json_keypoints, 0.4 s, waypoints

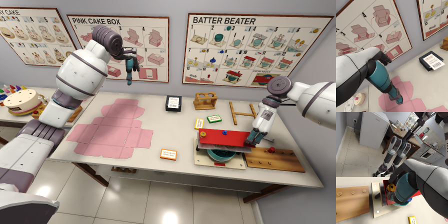R 503 -360 196, 1 1 -100, -84 54 0, 30, tips 21 32 152, 34 83 155, 9 82 153. L 744 287 347, 0 0 -100, -100 0 0, 119, tips 21 13 152, 30 -130 154, 6 -130 154. Base. Camera 109 10 748, 68 8 -73, 12 -99 0
{"right": {"points": [501.9, -361.1, 315.9, 524.5, -373.3, 196.0, 482.2, -345.9, 195.8], "thumb": [20.5, 31.8, 152.3], "index": [33.8, 83.0, 154.5], "middle": [9.0, 82.1, 153.2]}, "left": {"points": [744.0, 286.4, 467.4, 674.4, 286.5, 347.5, 813.4, 286.6, 347.4], "thumb": [21.4, 13.5, 151.9], "index": [29.9, -129.6, 153.6], "middle": [5.8, -130.1, 154.5]}, "base": [0.0, 0.0, 0.000]}

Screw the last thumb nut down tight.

{"right": {"points": [503.2, -359.0, 316.4, 524.1, -361.4, 196.5, 483.1, -358.2, 196.4], "thumb": [21.1, 33.3, 153.2], "index": [33.8, 74.9, 154.9], "middle": [9.0, 76.0, 154.6]}, "left": {"points": [742.8, 286.7, 467.9, 673.3, 286.7, 347.9, 812.3, 286.7, 347.9]}, "base": [-0.1, 0.0, 0.000]}
